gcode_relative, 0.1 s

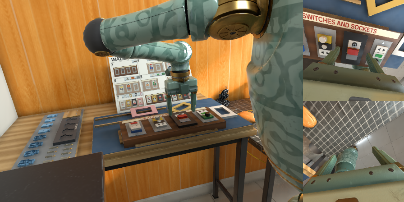R 465 -242 114, 0 0 -100, 0 -100 0, 110. L 306 348 91, 1 0 -100, 32 -95 0, 81. Base. Camera -437 348 408, 93 14 -34, 12 -99 -8

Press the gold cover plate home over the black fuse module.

T2 G91 G1 X20.0 Y0.2 Z2.4 A0.2 B0.1 C-6.6 S80.7
